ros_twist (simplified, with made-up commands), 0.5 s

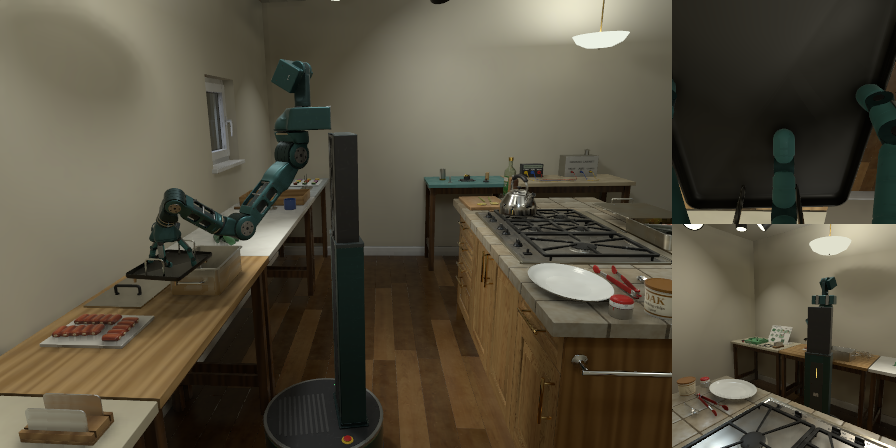R 516 250 193, 0 0 -100, -75 66 0, 109, tips 0 -103 143, 69 40 154, 5 -3 141. Base. Camera 114 1749 685, -11 -96 -24, -99 12 -3

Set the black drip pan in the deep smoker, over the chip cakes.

twist: {linear: {x: 0.010, y: -0.263, z: -0.016}, angular: {x: 0.00, y: 0.01, z: -0.02}}
gripper: {position: 0.134}
thumb: {thumb_x: 0.000, thumb_y: 0.000, thumb_z: 0.000}
index: {index_x: 0.000, index_y: 0.000, index_z: 0.000}
middle: {middle_x: 0.000, middle_y: 0.000, middle_z: 0.000}
cmd_vel: {linear: {x: 0.000, y: 0.000}, angular: {z: 0.000}}
